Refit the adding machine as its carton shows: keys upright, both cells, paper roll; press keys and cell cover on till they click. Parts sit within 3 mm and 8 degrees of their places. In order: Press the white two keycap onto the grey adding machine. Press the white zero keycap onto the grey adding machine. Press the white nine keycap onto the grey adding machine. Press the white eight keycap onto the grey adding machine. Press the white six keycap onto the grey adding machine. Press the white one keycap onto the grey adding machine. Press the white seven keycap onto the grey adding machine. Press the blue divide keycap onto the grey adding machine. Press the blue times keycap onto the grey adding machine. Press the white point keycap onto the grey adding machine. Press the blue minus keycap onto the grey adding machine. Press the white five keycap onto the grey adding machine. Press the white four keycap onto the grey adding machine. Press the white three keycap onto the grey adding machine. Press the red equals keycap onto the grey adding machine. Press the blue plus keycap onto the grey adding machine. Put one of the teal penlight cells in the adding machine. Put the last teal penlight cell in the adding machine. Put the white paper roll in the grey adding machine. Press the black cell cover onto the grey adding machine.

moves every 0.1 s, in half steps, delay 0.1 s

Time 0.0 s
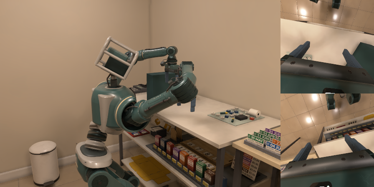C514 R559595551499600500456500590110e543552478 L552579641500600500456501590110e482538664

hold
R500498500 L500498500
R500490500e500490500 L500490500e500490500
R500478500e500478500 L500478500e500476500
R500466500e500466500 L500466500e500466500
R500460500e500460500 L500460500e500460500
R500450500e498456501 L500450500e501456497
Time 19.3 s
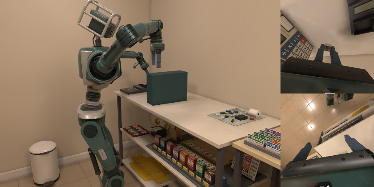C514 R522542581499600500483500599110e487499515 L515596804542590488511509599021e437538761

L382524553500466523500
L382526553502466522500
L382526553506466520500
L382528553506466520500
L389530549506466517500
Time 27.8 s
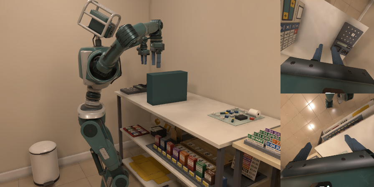C514 R522542581500600500483500599110e487499515 L506565790500600500434500575030e441531760

B522486478
B531479469
B538474461
B544469454
B549466448
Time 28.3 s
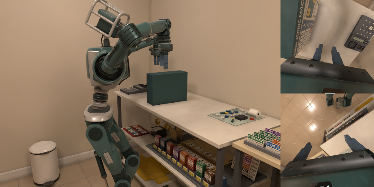C514 R533542564500600500494500600110e490499504 L539565773500600500443500582030e467531751

B553463444
B555461442
B556461441
B555461442
B553463445
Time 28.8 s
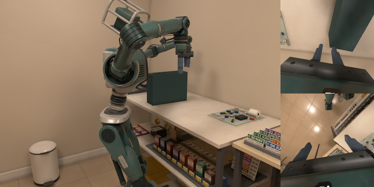C514 R549542526500600500515500599110e495499477 L599565730500600500461500592030e523531724

B549466449
B544470454
L497500502 B537474460
B530479468
B522485477
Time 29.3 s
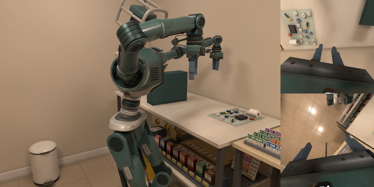C514 R556543491499600501533500595110e493499450 L642565682500600500478499598030e571531686

B513492486
B505497495
hold
hold
hold
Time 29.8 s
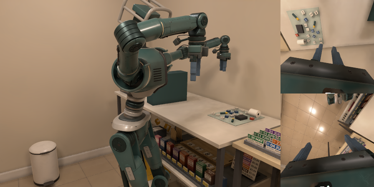C514 R556542487500600500535500594110e493499447 L647565676500600500481500598030e576531681

hold
hold
hold
L514526496501496497500
L527556490501494494500
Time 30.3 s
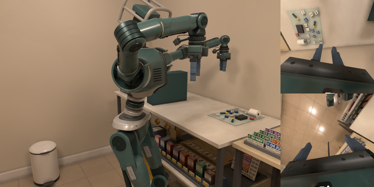C514 R556542486500600500535500594110e493499447 L648566675501600500480500598030e576532681

L541582486503492493500
L549598484504492491500
L550606482503492489500
L549610484503492489500
L545610486503492489500
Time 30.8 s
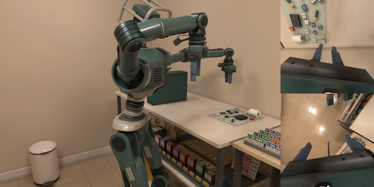C514 R556542486500600500535500594110e493499447 L659589671507600503473499596030e580536678

L541612486501492490500e532526473
L536612487500492493500
L530608488500492493500
L519590493501492494500
L508566497501492497500
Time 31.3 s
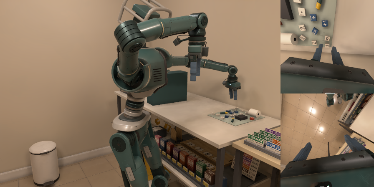C514 R556542486500600500535500594110e493499447 L668618668514599505466500594030e588545670

L502536499499494498500
L500516500499496498500
hold
hold
hold
hold
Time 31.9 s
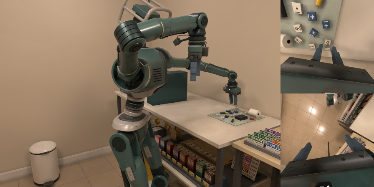C514 R556542486500600500535500594110e493499447 L669625668515599506462500593030e589549668

hold
hold
hold
L498498501
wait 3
L501518502
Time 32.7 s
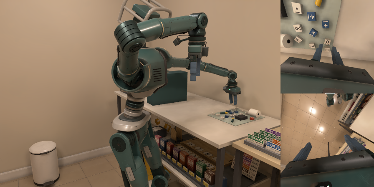C514 R556542486500600500535500594110e493499447 L669625668515599506462500593030e589549668

L501536502500502500500
L501542502
L503536501500502500500
L502526499
L500516500
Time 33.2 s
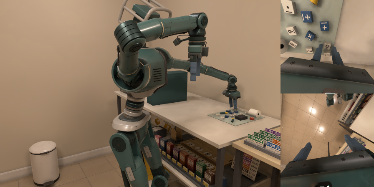C514 R556542486500600500535500594110e493499447 L669634669515599506464500593030e591554664

L498510501
L500506500
hold
hold
L500500500500500500482
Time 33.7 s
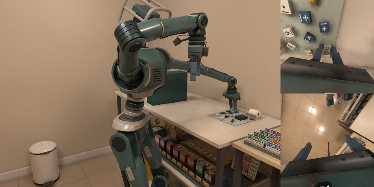C514 R556542486500600500535500594110e493499447 L669635669515599506464500593030e591554664

hold
hold
hold
hold
hold
L500486500
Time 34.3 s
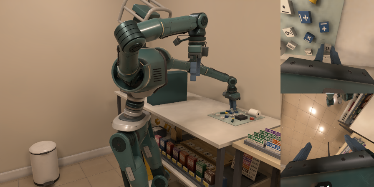C514 R556542486500600500535500594110e493499447 L669635669515599506464500593021e591554664

L498468501
L494442502
L484420501501504502500e477452538
L467402500503524505500
L448398500504546507500
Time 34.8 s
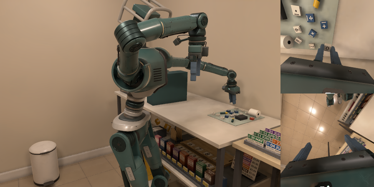C514 R556542486500600500535500594110e493499447 L667621669514599506467499594021e588548669

L434402501504556507500
L426406502505558508500
L418410502504558510500
L413414500504558510500
L410418500504558510500
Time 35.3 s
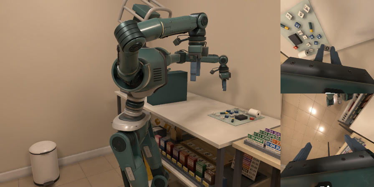C514 R556542486499600500535500594110e493499447 L648596669510599504517495598021e572539685

L408422501504558510500
L406424500502558511500
L406426500501558509500
L403428500499558510500
L403432500499558510500e452514514
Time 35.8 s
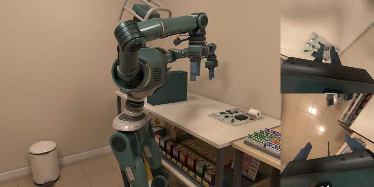C514 R556542486500600500535500594110e493499447 L623575669505600502565496576021e555539694

L420446501500558507500e463514509
L442460501499556506500e474512504
L469478500499536506500
L490494499
hold
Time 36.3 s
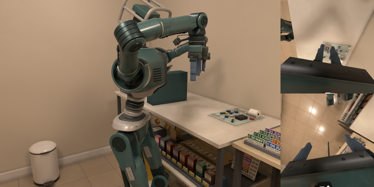C514 R556542486500600500535500594110e493499447 L607565669500600500590500543021e546541696

hold
B499500500
B497502500
B493505500
B487508500
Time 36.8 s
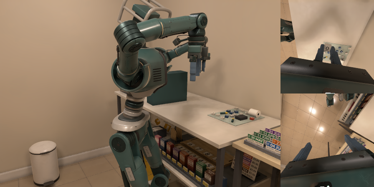C514 R555542487499600501535500594110e492499448 L607565670499600500590500543021e545541698

B482511500
B477515500
B472518500
B467521500
B462523500
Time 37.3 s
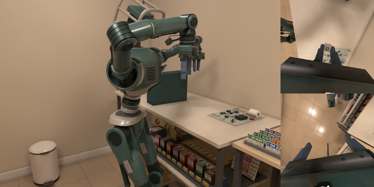C514 R546542500499600500535500594110e482499461 L597565682499600500590500543021e536541710

B458526500
B454529500
B451531500
B448533500
B445535500
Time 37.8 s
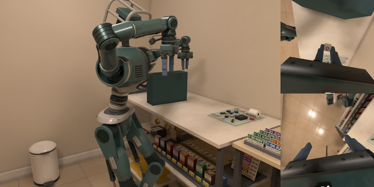C514 R530542521500600500535500594110e468499479 L582565703499600500590500543021e522541728

B443536500
B440537500
B438539500
B438540500
B437540500
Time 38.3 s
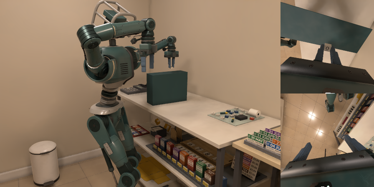C514 R507542550500600500535500594110e446499508 L559565733500600500590500543021e500541757

B437540499
B436540499
B437539500
B439538500
B441538500
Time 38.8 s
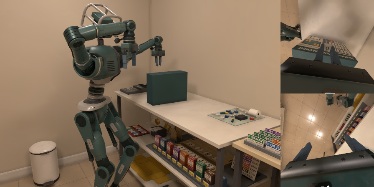C514 R483542582500600500535500594110e422499540 L535565764500600500590500543021e476541789

B442536500
B444535500
B447533500
B450532500
B454529500
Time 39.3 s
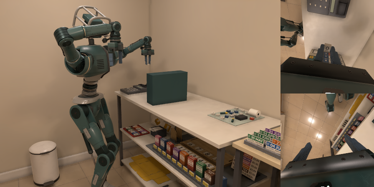C514 R460542613500600500535500594110e396499573 L512565795500600500590500543021e450541823

B458526500
B463523500
B467521500
B471519500
B476515500
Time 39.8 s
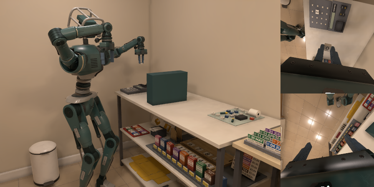C514 R446542631500600500535500594110e382499592 L498565813500600500590500543021e436541841

B481512500
B487508500
B492505500
hold
hold
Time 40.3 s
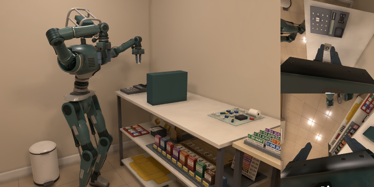C514 R441542637500600500535500594110e378499598 L493565819500600500590500543021e432541847

hold
hold
hold
hold
hold
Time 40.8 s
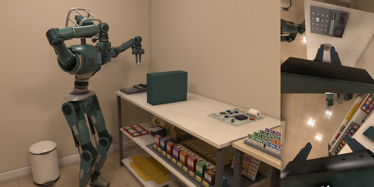C514 R442542637500600500535500594110e378499598 L493565819500600500590500543021e432541847

L497504499500504500500
L480522506498526501500
L460544511496552505500e444498512
L435568517494564506500e411484513
L418586521493566507500e394482508
L412596522493568507500
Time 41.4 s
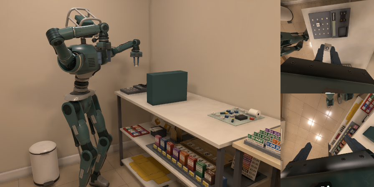C514 R442542637500600500535500594110e378499598 L483576822496600498600504507021e415540849

L412600522492568505500
L417604522490568506500e414504490
L420606520489568505500e429504488
Re500498500 L431608518488568503500e445504487
L441606516488566500500e464502492
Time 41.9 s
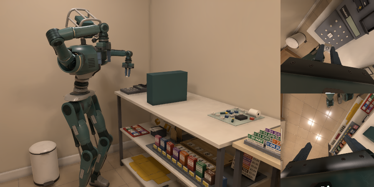C514 R442542637499600500535500594110e378500598 L463601827489599494588507453021e396540847

Re502504499 L461590510490566499500e486504497
Re503504498 L480568506492562498500e503506501
L494542502495540496500
L498522501499516498500
L500508500500504500500
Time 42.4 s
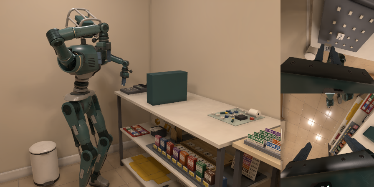C514 R442542637500600500535500594110e378500598 L453622829486599492552501414021e392541846

hold
hold
hold
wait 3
L503512501499500498500
L506522501
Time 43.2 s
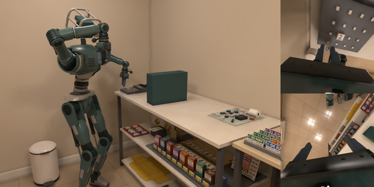C514 R442542637500600500535500594110e378500598 L453623829486599492550501413021e393541846

L506524501
L504522500
L502520499
L500520500
L500522500e503510501
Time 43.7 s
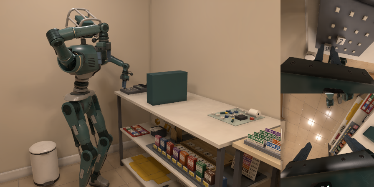C514 R441542637500600500535500594110e378500598 L454629829486599492550500413021e396541847

L502528499
L502524499
L502526499
hold
hold
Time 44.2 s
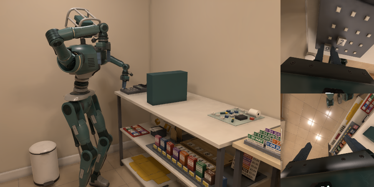C514 R441543636500600501535500594110e378500597 L454630830486599493550501413022e397542847

hold
L502514499
L500504500497500499510
L500502500499500498503
hold
hold
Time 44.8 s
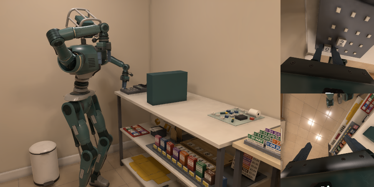C514 R442542637500600500535500594110e378500598 L454630830486599492550500413025e396542847

hold
hold
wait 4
L502500499
hold
hold
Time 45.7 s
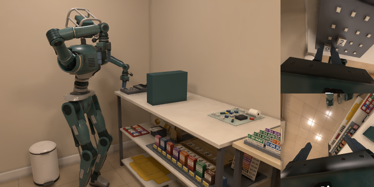C514 R442542637500600500535500594110e378500597 L454630829486599492550500413024e396542847

hold
L500494500
L500482500
L501466497
L505450492500498500500e486494497
L514430477503488501500e492500498
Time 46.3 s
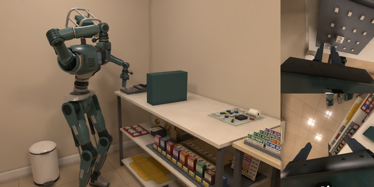C514 R442542637500600500535500594110e378500597 L454625829487599492550500413024e395541847

L524414459504478500506
L535410443504472500500
L542414431506470498500
L546420424505470497500e564504512
L549424420505470497500e580512511
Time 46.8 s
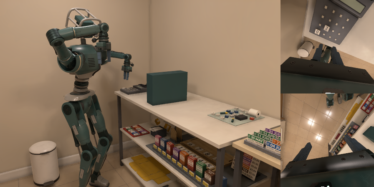C514 R442542637500600500535500594110e378500597 L464600813490599494570503428030e402540848

L550428419505470497500
L553430415505470497500
L554434414503470498500
L553436412502470496500
L553438412504470495500
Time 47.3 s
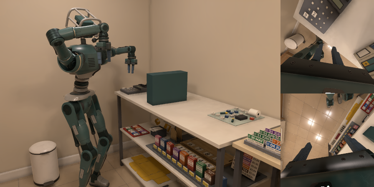C514 R442542637500600500535500594110e378500597 L477583793494600497585504448030e425540848

L555440411504470495500
L557442410504470495500
L554444414501470494500
L544454427501470494500
L531468448502472496500
